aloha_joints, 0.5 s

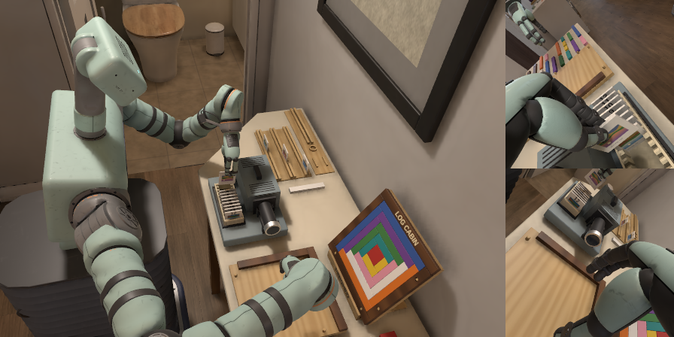R joints 48 99 -38 105 155 -77 -45, 443 -351 172, 0 0 -100, 18 98 0, 68, tips 13 -1 104, 18 80 105, 4 79 105. L joints 47 19 -13 120 124 -137 35, 398 48 151, -10 -7 -99, -4 100 -7, 0, tips 13 -32 105, 17 -43 106, 4 -44 106. Torso joints 177. Base. Camera 206 -782 1013, 22 67 -71, 96 -26 5
[0.822, 0.330, -0.221, 2.101, 2.165, -2.398, 0.606, 0.00, 0.013, -0.032, 0.105, 0.017, -0.043, 0.106, 0.004, -0.044, 0.106, 0.829, 1.728, -0.664, 1.824, 2.698, -1.351, -0.792, 0.85, 0.013, -0.001, 0.104, 0.018, 0.080, 0.105, 0.004, 0.079, 0.105, 0.177, 0.000, 0.000, 0.000]

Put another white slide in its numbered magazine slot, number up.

[0.743, 0.272, -0.224, 2.076, 2.114, -2.423, 0.502, 0.00, 0.014, -0.043, 0.101, 0.017, -0.039, 0.104, 0.004, -0.041, 0.104, 0.829, 1.726, -0.665, 1.824, 2.697, -1.351, -0.792, 0.85, 0.012, -0.002, 0.105, 0.018, 0.080, 0.105, 0.004, 0.079, 0.105, 0.178, 0.000, 0.000, 0.000]
